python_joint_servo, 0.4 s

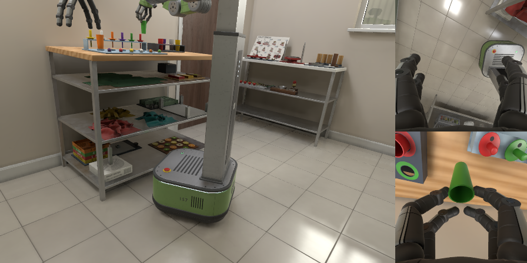R joints 25 13 57 59 129 142 26, 590 -412 1067, 33 -8 -94, 24 97 0, 34, tips 18 -24 146, 18 26 146, -18 12 142, -18 -11 142. L joints 51 -22 90 48 112 157 152, 333 504 987, 0 0 -100, 0 -100 0, 126, tips 18 74 147, 18 -74 147, -18 -74 147, -18 74 147. Torso joints 738. Base. Camera -342 1299 962, 25 -91 -34, -95 -29 7
right.servo_j([0.432, 0.232, 0.999, 1.027, 2.247, 2.479, 0.449])
right.gripper.move(0.034)
right.move_thumb(0.018, -0.024, 0.146)
right.move_index(0.018, 0.026, 0.146)
right.move_middle(-0.018, 0.012, 0.142)
right.move_ring(-0.018, -0.011, 0.142)
left.servo_j([0.886, -0.383, 1.563, 0.843, 1.963, 2.736, 2.647])
left.gripper.move(0.126)
left.move_thumb(0.018, 0.074, 0.147)
left.move_index(0.018, -0.074, 0.147)
left.move_middle(-0.018, -0.074, 0.147)
left.move_ring(-0.018, 0.074, 0.147)
torso.move(0.738)
base.move(0.000, 0.000, 0.000)

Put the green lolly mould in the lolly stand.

right.servo_j([0.611, 0.415, 0.794, 0.928, 2.448, 2.272, 0.431])
right.gripper.move(0.019)
right.move_thumb(0.018, -0.014, 0.143)
right.move_index(0.018, 0.010, 0.142)
right.move_middle(-0.018, 0.011, 0.142)
left.servo_j([0.886, -0.383, 1.568, 0.840, 1.960, 2.738, 2.645])
